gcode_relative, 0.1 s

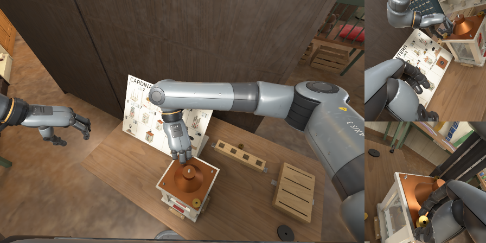R 392 3 1065, -4 -2 -100, -96 -26 4, 20, tips 17 26 124, 25 63 125, 6 62 126, -13 40 67. L 385 330 1168, -1 1 -100, -50 87 1, 45, tips 17 -16 123, 26 -77 125, 6 -77 125, -13 -40 66. Base. Head 1 53. Camera 124 2 1600, 60 1 -80, 2 -100 0

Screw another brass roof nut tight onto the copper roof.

T1 G91 G1 X0.0 Y0.0 Z0.0 A0.0 B0.1 C-1.3 S2.1
T1 M100 (thumb) 1.9 15.7 -5.0
T1 M100 (index) -1.2 -6.2 -2.8
T1 M100 (middle) 0.0 -6.7 -2.6
T1 M100 (ring) 0.1 -0.3 -1.5
